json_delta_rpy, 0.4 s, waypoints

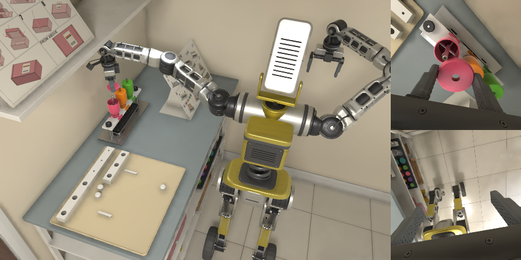R 364 -171 416, 0 0 -100, 0 -100 0, 110. L 123 768 281, 1 0 -100, 87 50 1, 56. Base. Camera -998 16 1250, 69 20 -70, 30 -95 2

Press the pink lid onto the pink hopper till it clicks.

{"right": {"position": {"x": 1.7, "y": -0.1, "z": -0.7}, "rotation": {"roll": 0.0, "pitch": 0.1, "yaw": 0.0}}, "left": {"position": {"x": 1.6, "y": -0.2, "z": 0.1}, "rotation": {"roll": 0.0, "pitch": 0.5, "yaw": 0.0}, "grip": 0.42}, "base": {"forward": -34.9, "left": 0.0, "turn_left": 0.0}}
